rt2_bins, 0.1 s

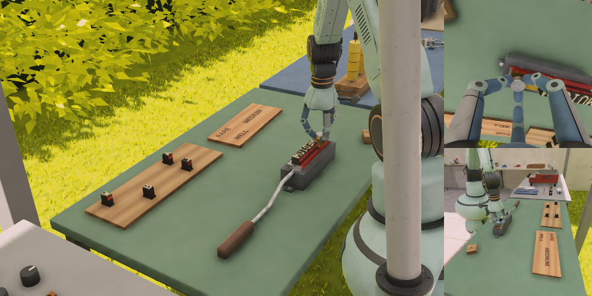R 289 -310 83, 0 -2 -100, 28 96 -2, 20, tips 0 -18 145, 16 8 146, -15 9 145. Base. Camera -230 879 745, 52 -71 -48, -82 -56 -5

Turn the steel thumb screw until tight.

0 128 128 128 128 127 85 246 128 128 128 128 128 128 128 128 128 128 128 128
